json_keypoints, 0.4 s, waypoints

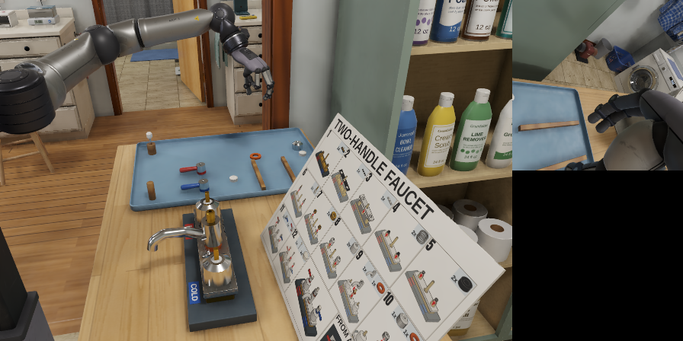R 271 -644 1081, -1 -3 -100, -77 -64 2, 45, tips 12 11 105, 20 68 106, 5 68 106, -8 34 55. Base. Camera -715 -450 1438, 85 -16 -50, -19 -98 -1
{"arm": {"points": [272.1, -640.7, 1201.3, 296.0, -623.4, 1080.6, 246.5, -664.9, 1082.1], "thumb": [12.3, 10.8, 104.6], "index": [20.1, 67.9, 105.6], "middle": [5.2, 68.0, 105.6], "ring": [-8.5, 34.0, 55.3]}, "base": [0.0, 0.0, 0.000]}

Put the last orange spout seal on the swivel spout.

{"arm": {"points": [294.7, -638.9, 1185.8, 318.3, -616.5, 1065.8, 271.6, -661.2, 1065.7], "thumb": [12.4, 10.0, 104.5], "index": [20.1, 68.2, 105.6], "ring": [-8.5, 34.2, 54.6]}, "base": [0.0, -0.2, 0.000]}
